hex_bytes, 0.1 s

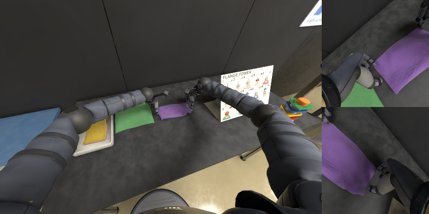R 212 558 570, 11 98 -18, -39 21 90, 28, tips 15 17 125, 15 77 125, 6 43 74, -10 40 66, -22 39 59. L -24 562 514, 21 96 -16, 4 -17 -99, 28, tips 15 -17 124, 15 -77 126, 6 -43 74, -10 -40 66, -21 -39 59. Base. Head -8 46. Camera 582, 0 72 70, 100 0 0

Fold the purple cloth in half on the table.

800800804800800800B70800800800800800800800800800800800800800800800800800800800800800ABA800800800800800800800800800800800800800800800800800800800800
